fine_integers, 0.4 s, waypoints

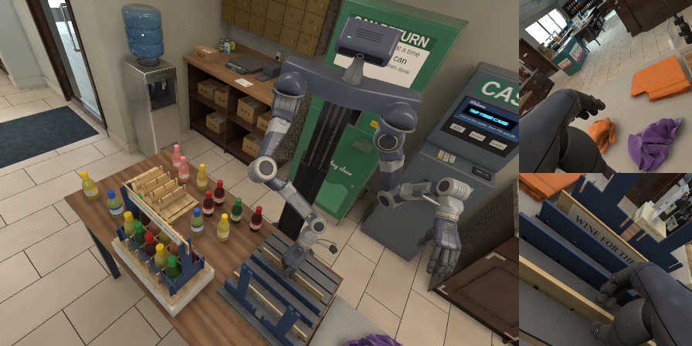R 479 44 41, 0 0 -100, 94 -33 0, 23, tips 15 28 125, 24 65 125, 7 66 125, -10 40 66, -21 39 60. L 424 411 347, 24 1 -97, -97 -4 -24, 96, tips 15 12 123, 21 -106 124, 4 -106 125, -13 -107 122, -28 -104 102. Base. Camera 1028 -67 1013, -72 -14 -67, -33 93 15
47898,4391,4080,-25646,-18137,-51,2267,1478,2780,12475,2394,6540,12523,671,6554,12522,-990,3987,6582,-2147,3879,5959,42389,41117,34676,-21303,20496,-2524,9600,1505,1199,12309,2110,-10566,12423,398,-10620,12530,-1255,-10689,12155,-2814,-10437,10222,0,0,0

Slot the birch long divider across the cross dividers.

47927,4372,3205,-25645,-18136,-99,2313,1480,2722,12467,2392,6546,12522,669,6561,12519,-996,4036,6556,-2125,3874,5965,42382,41085,34684,-21289,20490,-2506,9600,1501,1195,12310,2112,-10563,12425,398,-10616,12531,-1257,-10692,12153,-2815,-10435,10223,-2,1,-2
